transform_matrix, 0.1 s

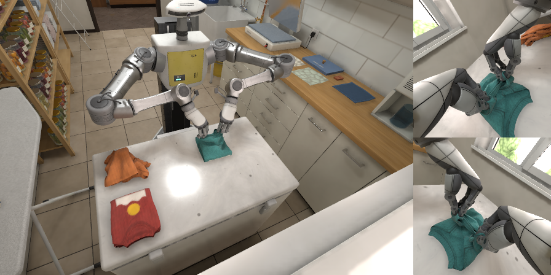R 521 -63 93, 5 12 -99, 95 30 8, 0, tips 19 51 132, 26 62 137, 6 60 137, -11 52 131. L 534 37 95, 2 -14 -99, -85 52 -9, 0, tips 17 -43 135, 26 -56 136, 6 -52 136, -11 -51 131. Base. Camera 1129 -381 829, -58 33 -74, 41 91 9
right matrix: -0.309 0.950 0.046 0.521 0.946 0.302 0.119 -0.063 0.099 0.080 -0.992 0.093; gripper: 0.000; thumb: 0.019 0.051 0.132; index: 0.026 0.062 0.137; middle: 0.006 0.060 0.137; ring: -0.011 0.052 0.131
left matrix: -0.523 -0.852 0.017 0.534 -0.845 0.516 -0.142 0.037 0.112 -0.088 -0.990 0.095; gripper: 0.000; thumb: 0.017 -0.043 0.135; index: 0.026 -0.056 0.136; middle: 0.006 -0.052 0.136; ring: -0.011 -0.051 0.131
base: 0.000 0.000 0.000

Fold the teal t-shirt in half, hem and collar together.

right gripper: 0.001; thumb: 0.020 0.064 0.126; index: 0.023 0.046 0.131; middle: 0.006 0.051 0.132
left matrix: -0.523 -0.852 0.017 0.535 -0.845 0.515 -0.141 0.037 0.112 -0.088 -0.990 0.095; thumb: 0.024 -0.090 0.107; index: 0.018 -0.028 0.122; middle: 0.005 -0.037 0.127; ring: -0.011 -0.052 0.132
